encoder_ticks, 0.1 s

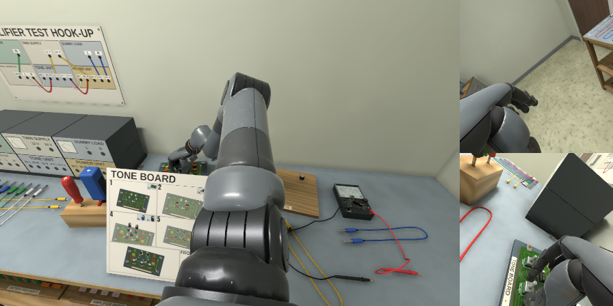R joints -18 110 -51 81 48 28 63, 356 -713 38, 7 2 -100, 99 -14 7, 10, tips 16 28 124, 25 65 125, 6 43 73, -13 41 65. L joints 55 74 -22 121 72 -96 51, 556 241 384, 0 0 -100, -100 0 0, 96, tips 17 13 122, 29 -106 123, 6 -107 125, -18 -107 121. Torso joints 687. Base. Head -83 35. Camera 61 -87 608, 10 -81 -58, -99 -12 0
1844,3301,1467,2974,2591,2369,2763,10,16,28,124,25,65,125,6,43,73,-13,41,65,2675,2890,1801,3427,2869,960,2631,96,17,13,122,29,-106,123,6,-107,125,-18,-107,121,687,0,0,2048,1103,2451

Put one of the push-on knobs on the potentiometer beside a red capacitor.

1838,3328,1461,2990,2614,2379,2757,10,17,27,124,25,65,125,6,44,74,-13,41,66,2674,2890,1802,3427,2869,960,2631,96,17,13,122,29,-106,123,6,-107,125,-18,-107,121,687,0,0,2048,1104,2452
